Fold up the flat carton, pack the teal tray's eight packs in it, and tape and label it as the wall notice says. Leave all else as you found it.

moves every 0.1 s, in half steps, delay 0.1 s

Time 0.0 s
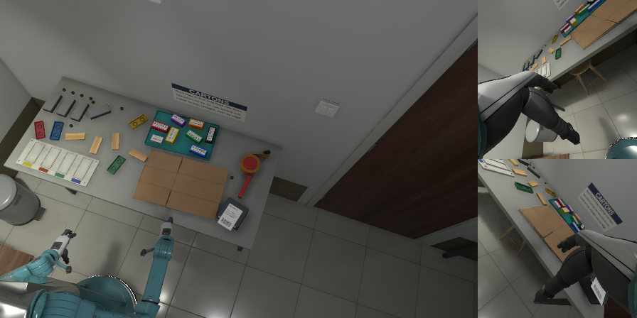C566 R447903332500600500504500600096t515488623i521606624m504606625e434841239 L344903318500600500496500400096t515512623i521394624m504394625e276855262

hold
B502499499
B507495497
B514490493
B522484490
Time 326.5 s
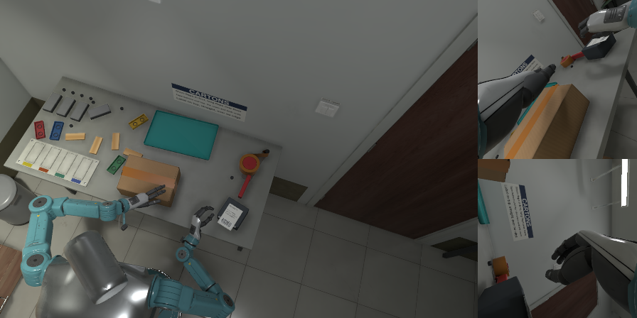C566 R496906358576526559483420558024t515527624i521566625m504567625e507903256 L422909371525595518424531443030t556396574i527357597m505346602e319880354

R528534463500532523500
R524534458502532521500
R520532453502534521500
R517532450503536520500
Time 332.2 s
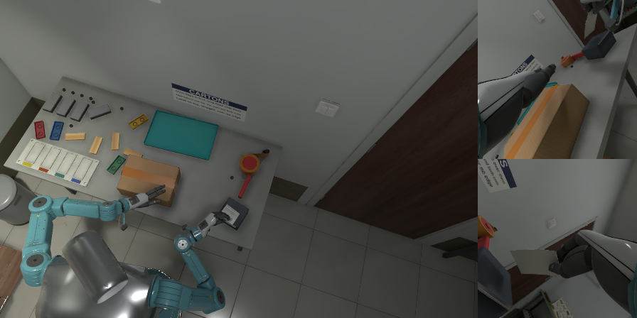C566 R512893349583550524533421552000t516542624i521554625m504552624e498910263 L422909371525595518424531443030t556396574i527357597m505346602e319880354

E616530
E621531
E609528
E581521
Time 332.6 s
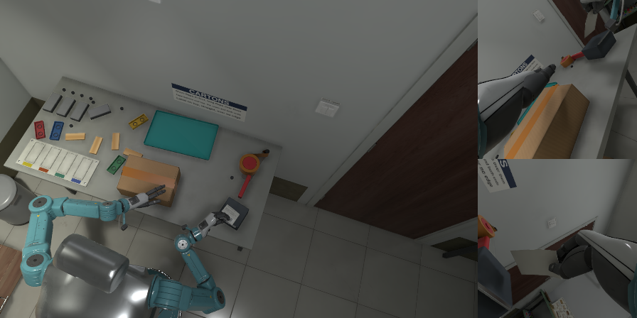C566 R512893349583550524533421552000t516541623i521554625m505552624e498910263 L422909371525595518424531443030t556396574i527357597m505346602e319880354

hold
hold
hold
hold
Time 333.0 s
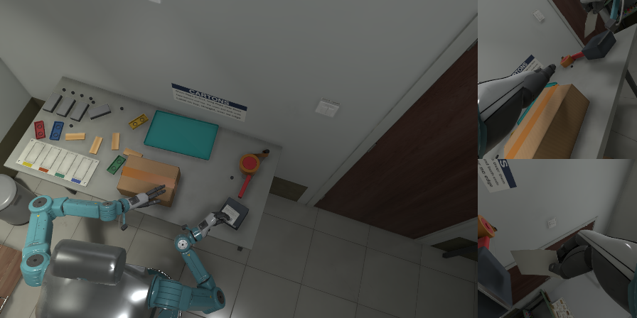C566 R512893349583550524533421552000t516541623i521554625m505552624e498910263 L422909371525595518424531443030t556396574i527357597m505346602e319880354

hold
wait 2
R478496528502484500500 L460510516503500495500
R458490555502470500500 L420520532505502493500
R447486565502464500500 L398526537505502491500
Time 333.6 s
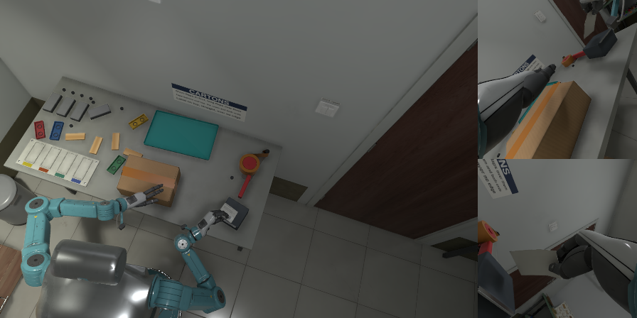C566 R508892354580550533527421555000t516541623i521554625m505552624e499910265 L414910374527594520424534444030t556396574i527357597m505346602e309879350

R449488562502462502500 L400524537507502491500
R452490558504462501500t499506499i500496499m500496499e521486517 L403524539507502491500
R453490553504462501500t499507498i500495498m500496498e524482515 L403524539507502493500
R454490547504462501500t499508497i500494498e524482511 L403526539505502493500
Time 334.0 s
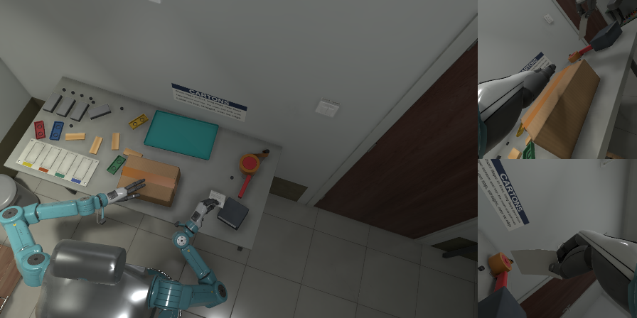C566 R498890366570549552514420558000t516541624i521554625m505552624e500909269 L396915381533591524426541447030t556396574i527357597m505346602e293876341

R456492541504462501500 L410524536505502491500
R457494537504462501500t499509497m500496498 L443514523
R458494531504462501500t499507497i499496498
R461496522504462501500t499509497i499495498
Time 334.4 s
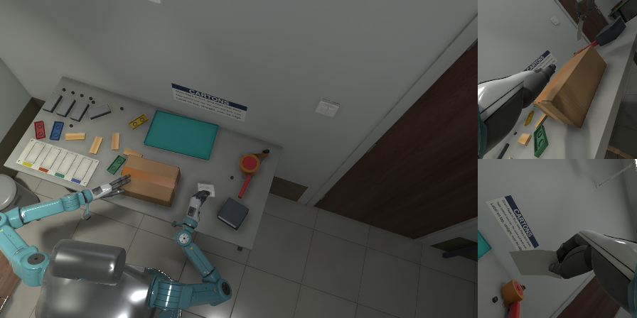C566 R488888376553548570498418557000t515541624i521553625m504551624e505906271 L381919387537589526427546449030t556396574i527357597m505346602e282870332

R462496516504462501500
R463496512507462503500t499507498i500496499
R465496507507462503500t499505498i500497499m500497498
R466494505507462503500t499505499e527474488 L500500500
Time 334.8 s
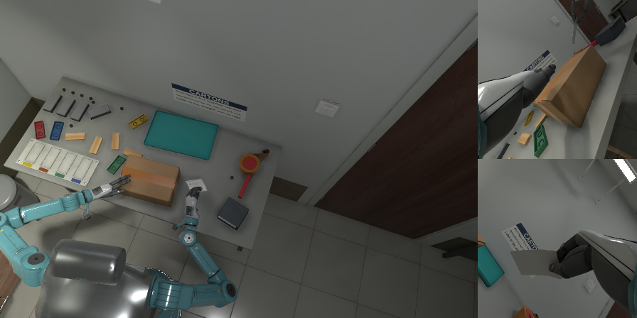C566 R479887380530545584484416551000t515541624i521554625m504551624e510901269 L381919387537589526427545449030t556396574i527357597m505346602e282870332

R466492503508464501500e523478491
R466492503508464501500m500497499
R464494503508462501500
R461494508510462501500
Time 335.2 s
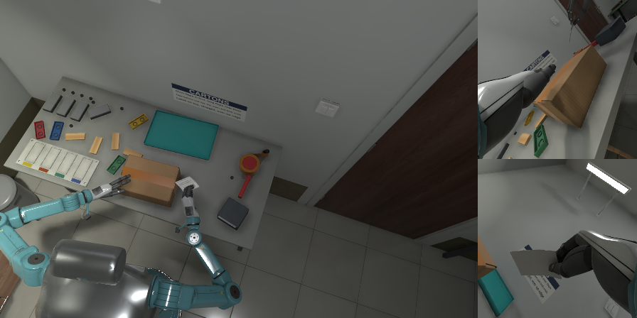C566 R471885381506541591472413541000t515541624i521554625m504552624e515897267 L381919387537589526427545449030t556396574i527357597m505346602e282870332

R455494511510464502500
R447498514509464503500
R440500515508464501500
R434502518510464501500
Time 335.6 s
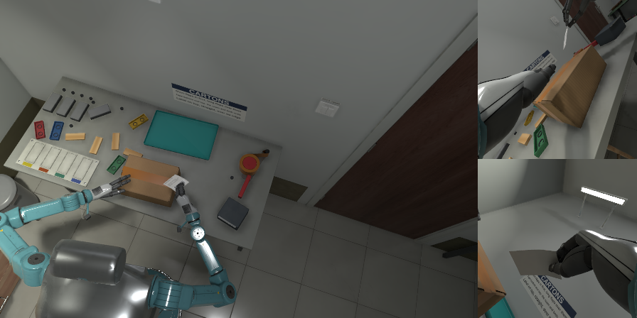C566 R459885383481534592465410526000t515541624i521554625m504552624e509902269 L381919387537589526427545449030t556396574i527357597m505346602e282870332

R428506521510462501500
R422510522510462502500
R418512522510464502500t500507497i500495498
R414514521508464501500t500506498i500496499e438518560
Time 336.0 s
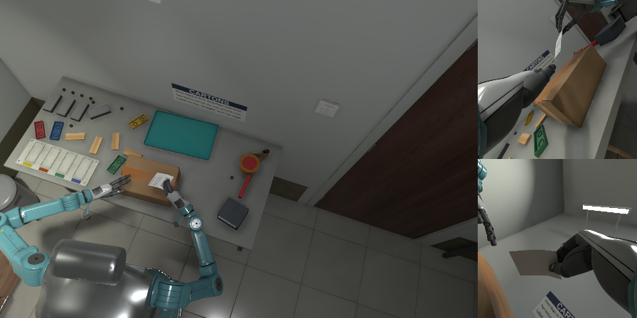C566 R443886388457527586461408509000t515541624i521554625m504552624e496911278 L381919387537589526427545449030t556396574i527357597m505346602e282870332

R418516520508466501500t499505498i500497499e444510561
R449510512506478501500e467504539
R482504505e490500516
Re500498502
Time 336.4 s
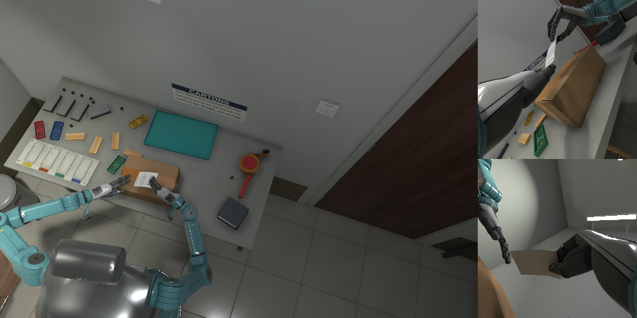C566 R429888391441522577461408496000t515541624i521554625m504551624e485914289 L381919387537589526427545449030t556396574i527357597m505346602e282870332

hold
R500502500
R504520499
R506538499500498500500
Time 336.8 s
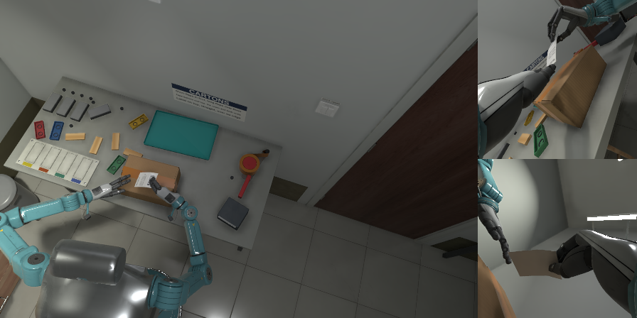C566 R429889391441522577461408496000t515541624i521554625m504551624e485914289 L381919387537589526427545449030t556396574i527357597m505346602e282870332

R508546499
R508546499500498498500
R508544499499498492500
R508540499496500484500 L504500499
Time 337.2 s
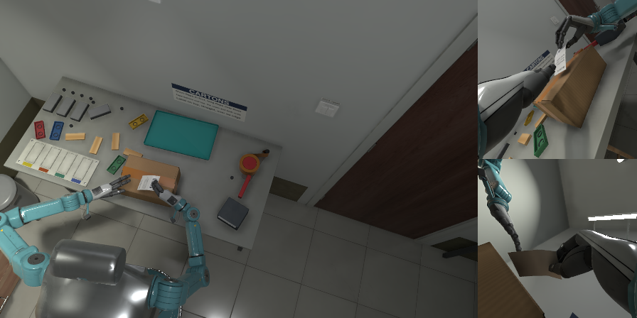C566 R431899390440524576459409496000t515541624i521554625m504551624e482915288 L381919387537589526427545449030t556396574i527357597m505346602e282870332

R508534499494500477500 L527508494
R508528499492500471500 L551516486
R506524499491500467500 L562522483e539546518
R504518499491500469500 L560522483e541544518
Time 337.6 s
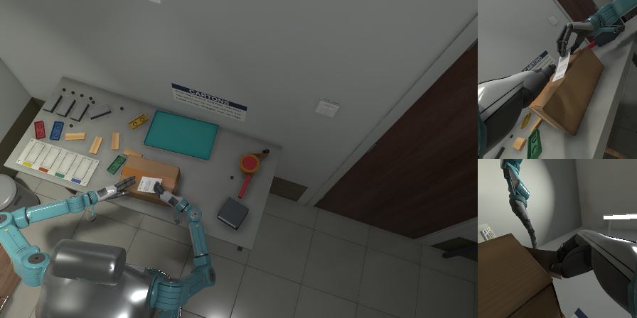C566 R432907390446539575441419501000t515541624i521554625m504551624e491911288 L390922385537589526427545449030t556396574i527357597m505346602e287877335

R502510500495500481500e527484506 L547526487e534540509
L529532492e524534500
L514534496e516526496
L504534499
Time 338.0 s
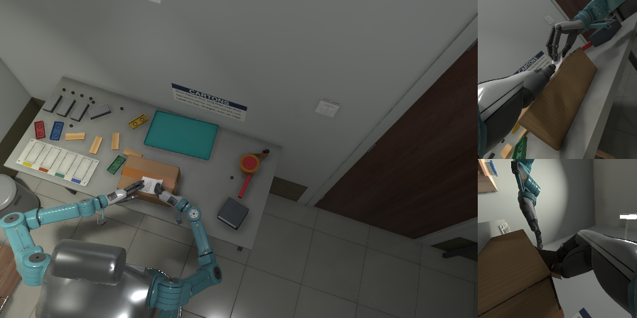C566 R433908390450545574435424502000t515541624i521554625m504551624e495909289 L397927383537589526427545449030t556396574i527357597m505346602e293883336

L500534500
L500536500
R500500500 L500530500i500502503m500503504
Li500503504m500504505
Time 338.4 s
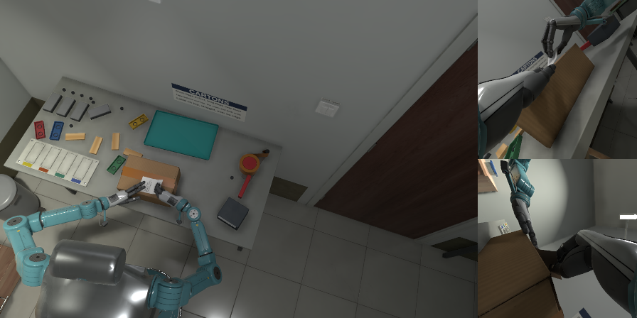C566 R432908390450545574435424502000t515541624i521554625m504551624e495909289 L397932383540588527428548450035t556396574i527352590m504342595e294887334

Li500505506
Li500505507
Rt500504499i500498499m500498499 Li500507509m500506508
Rt500501500i500499500m500499500 Li501507510m500507509
Rt500499500i500501500m500501500 Li501508510m500508510
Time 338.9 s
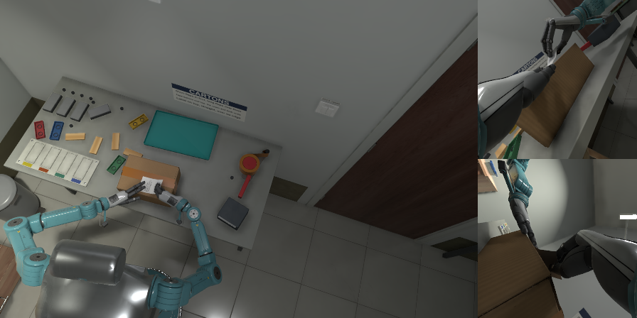C566 R432908390450545574435424502000t515541624i521554625m504551624e495909289 L397932383540587528429549450035t556396574i527351589m504341595e294888333

Rt500499500i500501500 Li501509511m500509511
Rt500498500i500502500m500502500 Li500510512m500510512
Rt500497500i500503500m500503500 Li500510512m500511512
Rt500493500i500506500m500507500 Li500511513m500512513
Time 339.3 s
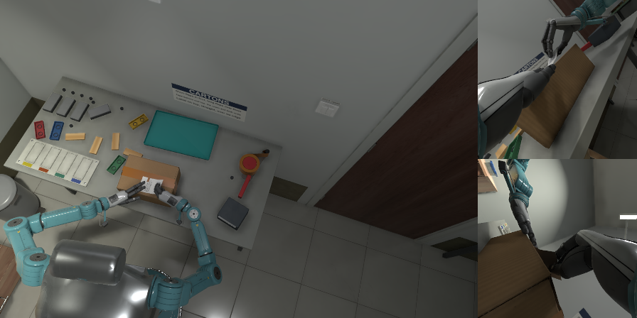C566 R432908390450545574435424502000t515540624i522555625m504552624e495909289 L397932383541587528429549450034t556396574i527353592m504343597e294888333

Rt500491499m500508500 L498520498i500512513m500512513
Rt500491500m500507501 Lm500512513
Rt499493500i500502500 Lm500513513
Li501512513m500513513
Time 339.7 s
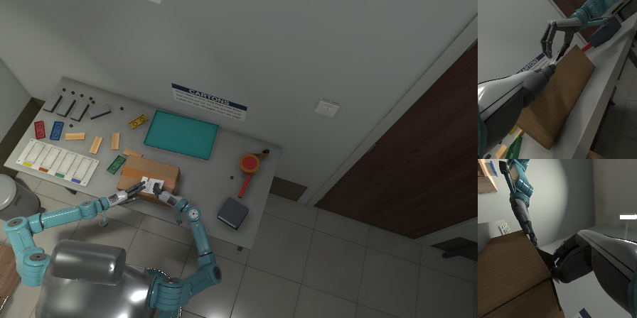C566 R432908390450545574435424502015t516531624i522561625m504561625e494909289 L398931383541586529429550451031t556396574i527355595m504345600e294888333

Li501513513
R506500501t498498500 Lm501513513
R520500497 Li501513513
R535500493t497499500 Lm501513513
